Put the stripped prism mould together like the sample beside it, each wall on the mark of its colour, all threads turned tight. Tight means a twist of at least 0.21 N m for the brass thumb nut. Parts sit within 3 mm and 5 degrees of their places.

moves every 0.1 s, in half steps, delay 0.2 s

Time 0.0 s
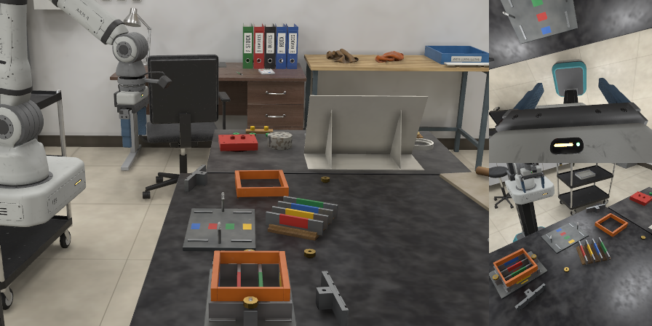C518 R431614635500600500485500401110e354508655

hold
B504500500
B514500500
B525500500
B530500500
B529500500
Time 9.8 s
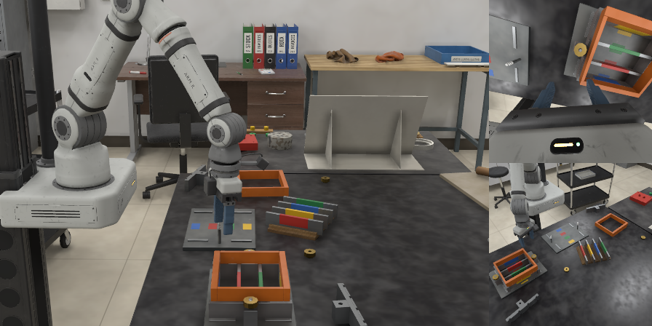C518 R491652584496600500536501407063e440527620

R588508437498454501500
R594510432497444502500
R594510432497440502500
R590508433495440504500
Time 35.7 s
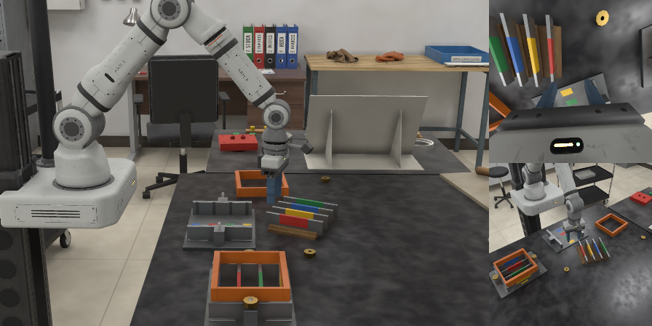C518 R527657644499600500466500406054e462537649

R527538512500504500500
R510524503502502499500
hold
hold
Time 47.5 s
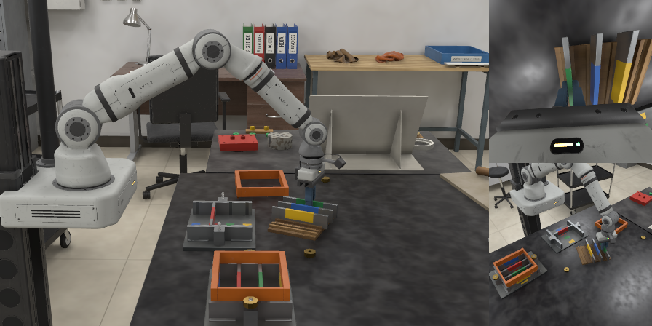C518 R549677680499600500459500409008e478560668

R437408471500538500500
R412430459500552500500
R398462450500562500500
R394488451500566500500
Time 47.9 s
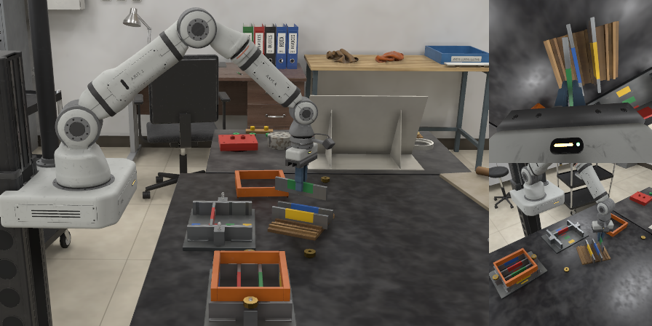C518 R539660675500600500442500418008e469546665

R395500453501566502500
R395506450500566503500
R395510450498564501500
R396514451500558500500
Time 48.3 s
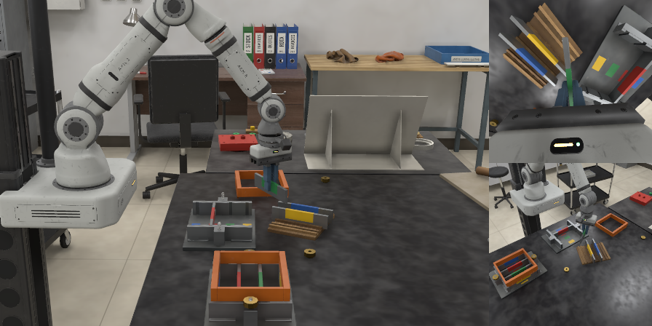C518 R514658663500600500408500461008e453530658

R403518456500550500500
R427524465500534500500
R454524480500516503500
R478516492500506503500
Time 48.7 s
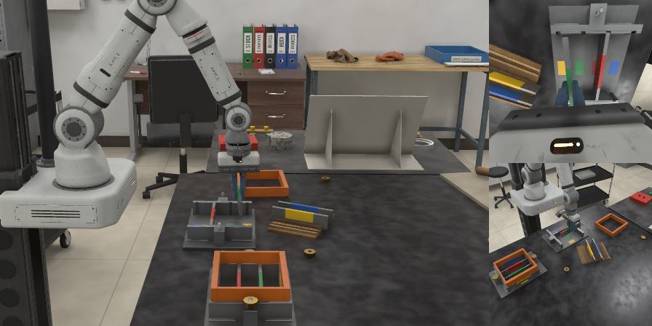C518 R495662655501600500400501495008e447525655

hold
hold
hold
R500500500
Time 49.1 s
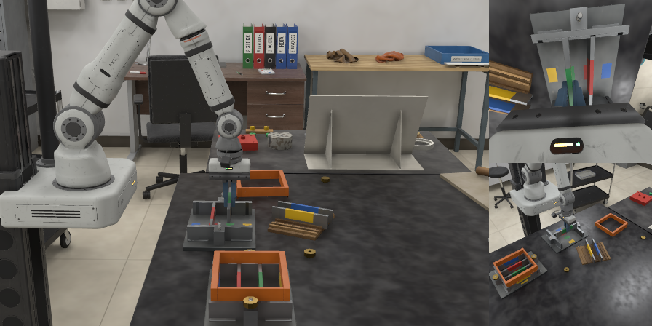C518 R491665653500600500400500500008e447525653

R500504500
R500506500
R500506500
R500506500
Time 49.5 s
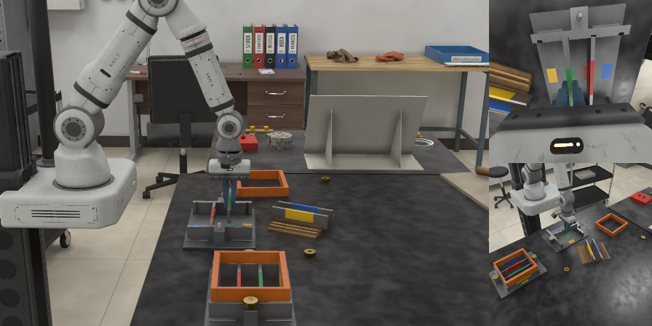C518 R491666653500600500400500500008e448526653

R500506500
R500504500
hold
hold
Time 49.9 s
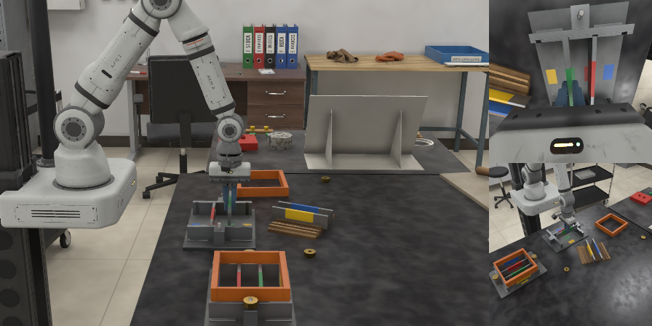C518 R491668653500600500400500500008e450527653

hold
R500510500
R500526500
R500534500
R500532500
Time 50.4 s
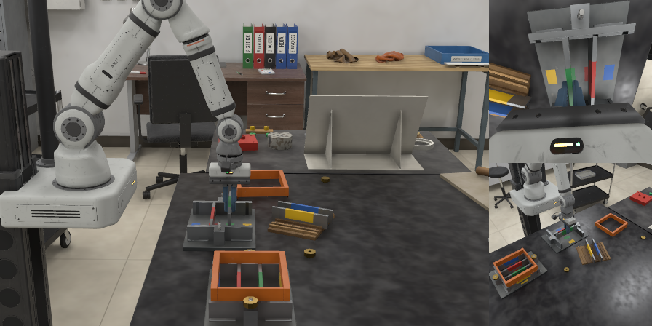C518 R491670653500600500400500500008e452529653

R500524500
R500514500
R500506500
hold
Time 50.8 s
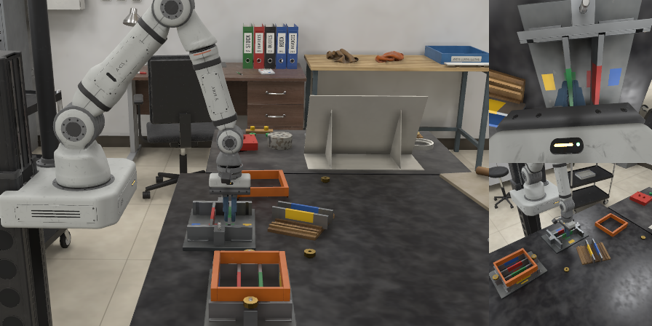C518 R491677653500600500400500500008e457533653

hold
R500498500
hold
hold
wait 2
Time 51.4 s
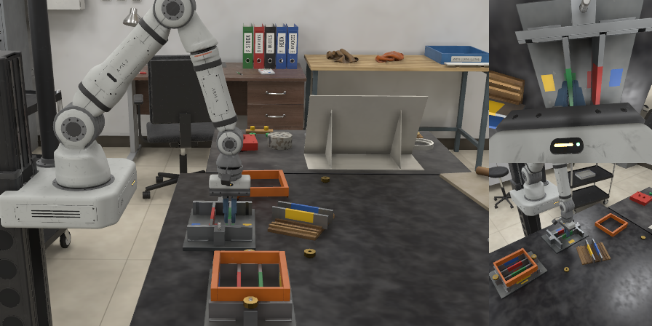C518 R491677653500600500400500500008e457533653

hold
hold
hold
R500500500500500500516
R500502500
R500504500
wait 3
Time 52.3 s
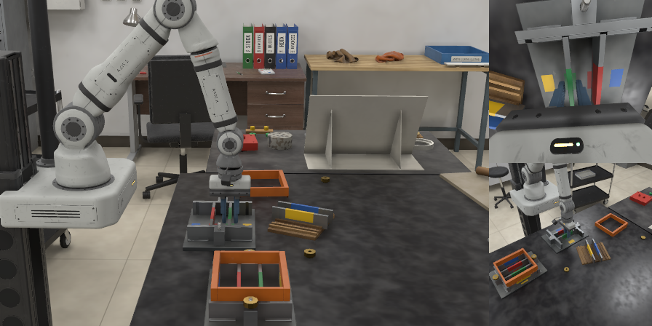C518 R491678653500600500400500500024e457533653

hold
R503472500500500500504
R508442501500496500500
R529420505500478500500
R555418508500460500500
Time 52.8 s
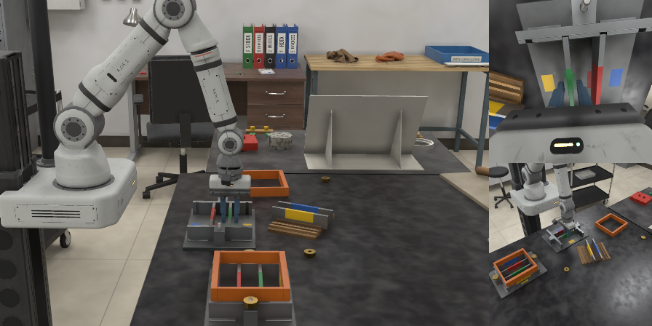C518 R492674653500600500400500500028e453529653

R574438511500446500500
R581466510500440500500
R584488511500438500500
R585500512500436500500
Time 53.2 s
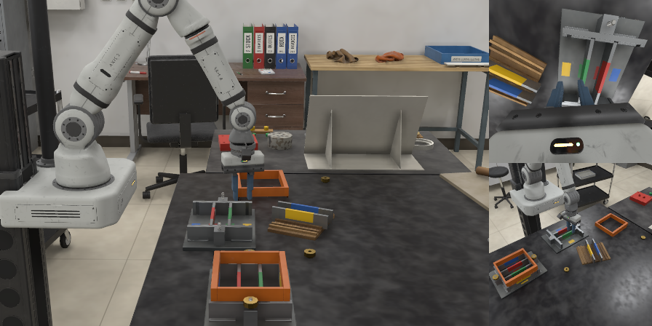C518 R502660654500600500404500474028e448526654

R585508512500436500500
R584512511500438500500
R586518509502442499500
R583522512502448499500
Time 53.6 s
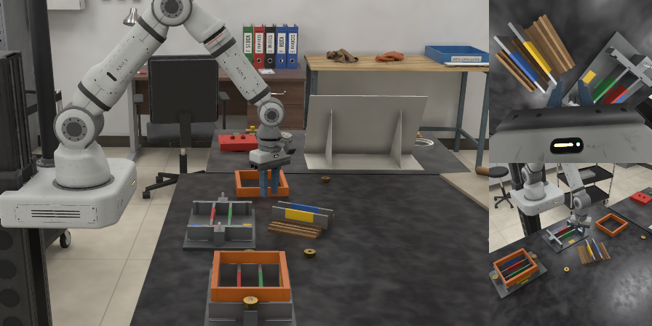C518 R523659657499600500431499428028e460535656

R566528510499464498500
R543530507499482498500
R520518502
R504504499502498499500
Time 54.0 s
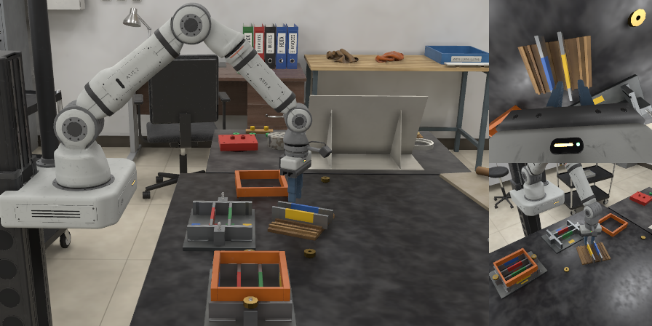C518 R538663659499600500456500410028e468544656

hold
hold
R498514501
R498530501
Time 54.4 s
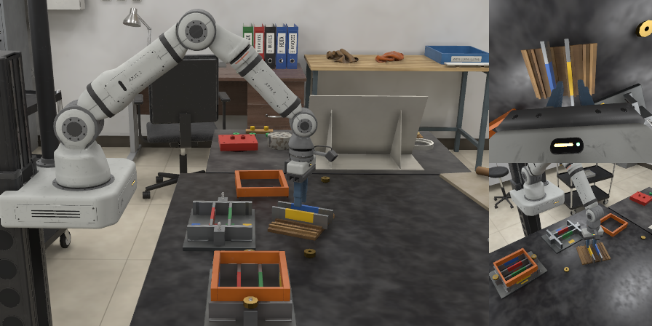C518 R540666659500600500459500409028e470546656

R498540501
R500540500
R500536500
R500528500
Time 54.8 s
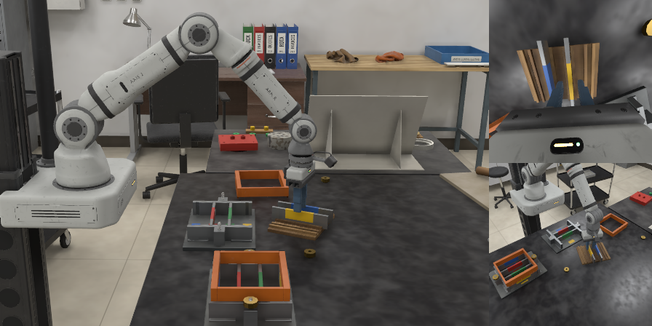C518 R540671659500600500459500409028e472549657

R499516498
hold
hold
hold
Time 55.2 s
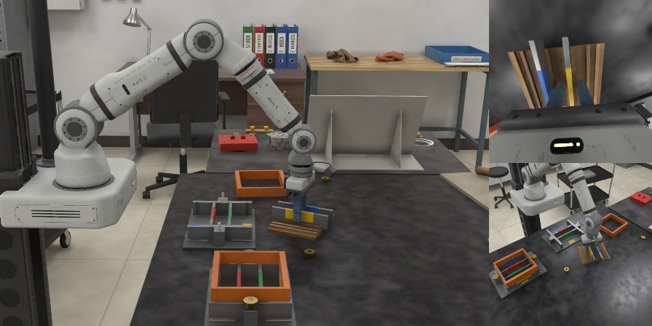C518 R540677659500600500459500409028e475553657

R498500501500498500472
hold
hold
hold
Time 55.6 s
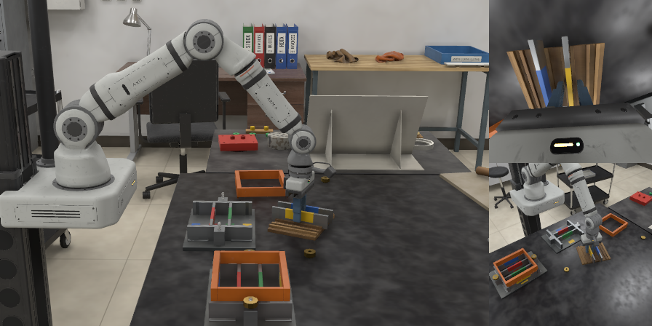C518 R540677659500600500460500408021e475553657

hold
hold
R499484498
R494458499
R482432496500512500500
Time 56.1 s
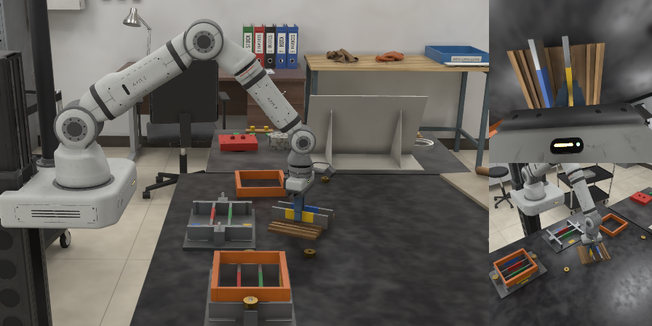C518 R540677659500600500460500408008e474552657

R461424492500532500500
R447434491500548500500
R441456490500558500500
R441476490500562500500
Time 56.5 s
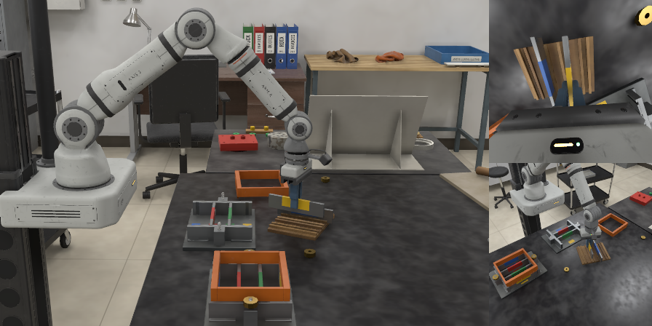C518 R536666659500600500450500414008e468544656

R440490488498562501500
R440494488498562501500
R439498489500562500500
R439502489500560500500
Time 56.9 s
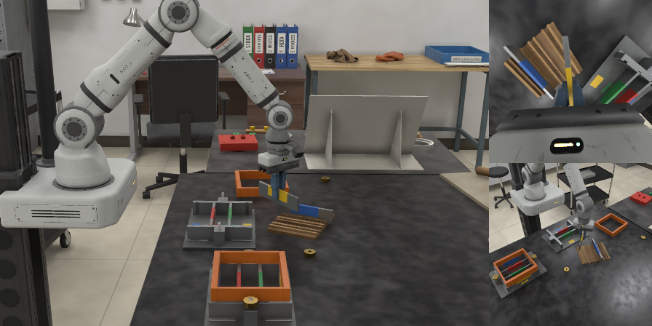C518 R523660656500600500417500444008e459534655

R437506491500558500500
R445512492500546500500
R457520493501526502500
R474520495501512502500
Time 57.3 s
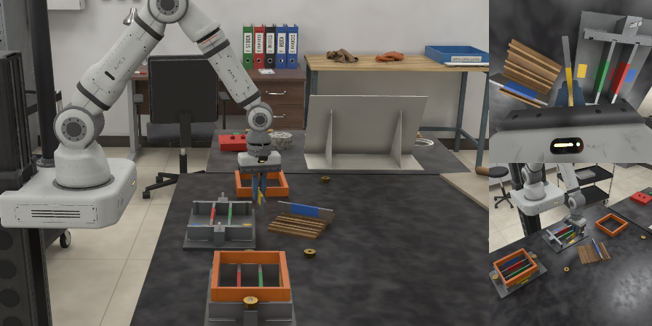C518 R509661654500600500401500487008e453529654

hold
hold
hold
hold
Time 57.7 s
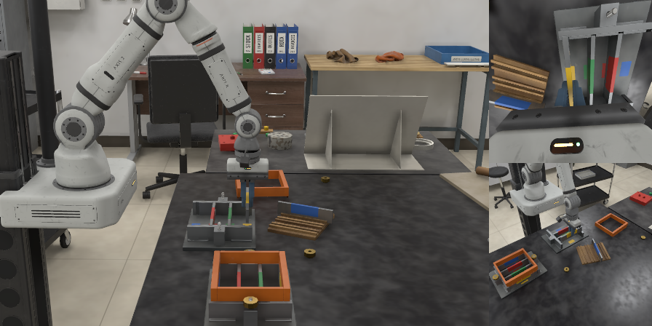C518 R503665653500600500400500500008e453529653

R498500501
R498504501
R498506501
R500508500
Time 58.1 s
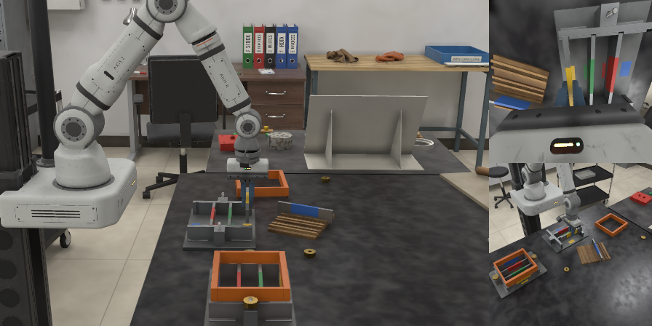C518 R503666653500600500400500500008e453529653

R500508500
R500506500
R500502500
hold
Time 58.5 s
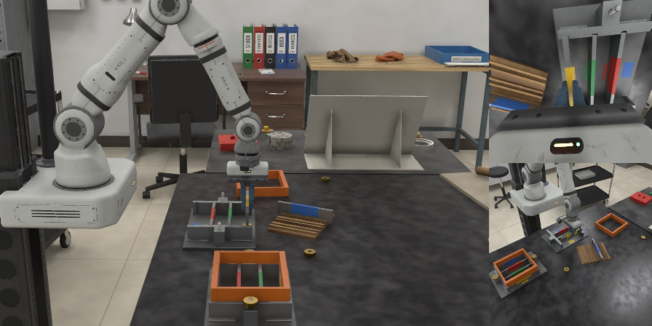C518 R503668653500600500400500500008e454530653

hold
R500512500
R500526500
R498534501
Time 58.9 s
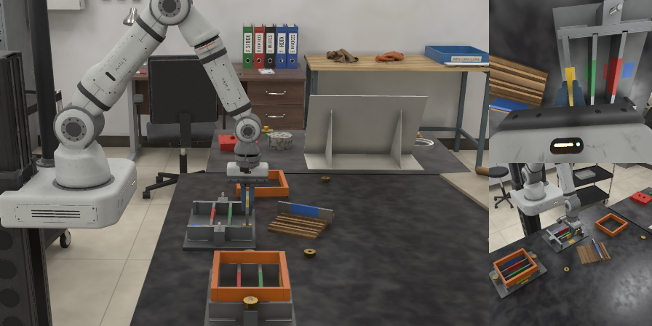C518 R503669653500600500400500500008e455531653

R497532500
R499522498
R500514500
R500506500
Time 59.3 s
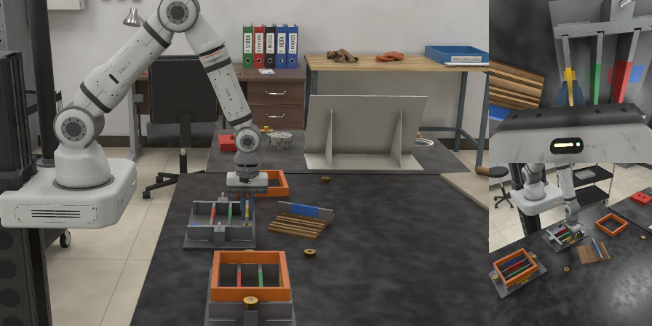C518 R503676653500600500400500500008e460535653

hold
hold
R500498500
hold
hold
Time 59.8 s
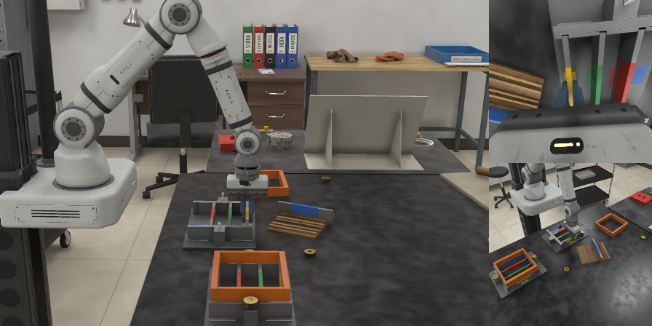C518 R503677653500600500400500500008e461536653

hold
R500500500500500500516
R500502500
R498504501
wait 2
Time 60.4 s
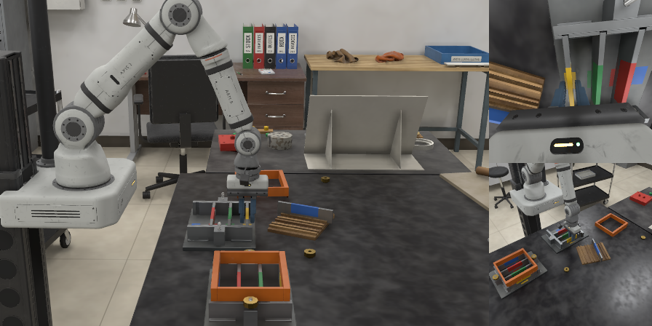C518 R503677653500600500400500500022e461536653

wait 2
R500494500500500500504
R504472502
R512446503500496500500
R535432513499478498500
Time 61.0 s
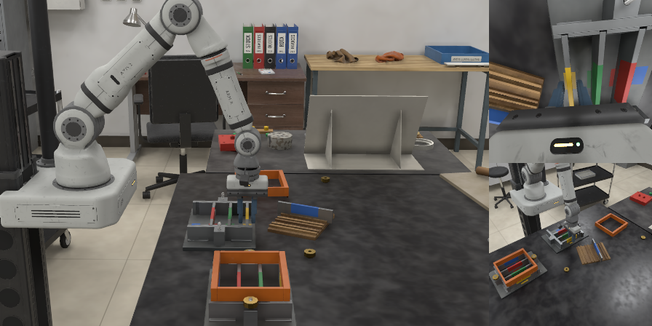C518 R503677653500600500400500500024e460535653

R556434523500458500500
R565452528500446500500
R566472527500440500500
R566488527500438500500
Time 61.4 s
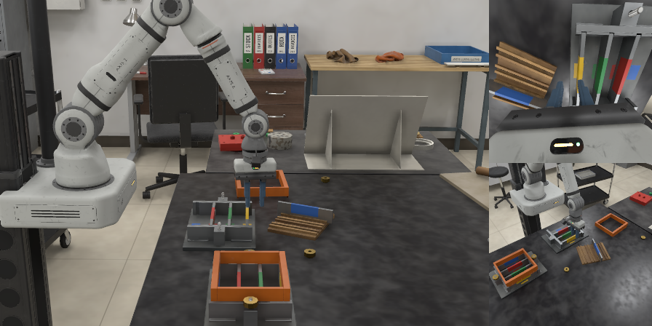C518 R512663657500600500402500479028e456531656

R566498527500438500500
R568502526500438500500
R566504527500438500500
R568508528502440499500
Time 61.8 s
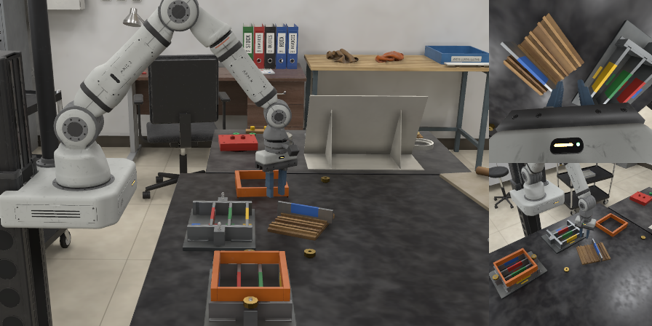C518 R525661662500600500419500441028e460536658

R566514527502448499500
R553522519500464500500
R537526515499480498500
R519516508
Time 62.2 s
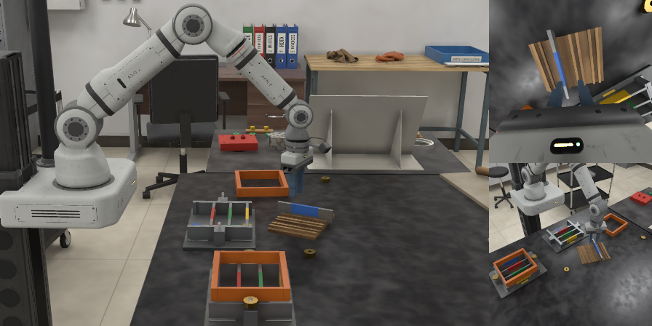C518 R541663668500600500454500411028e470547661

hold
hold
hold
R500514500
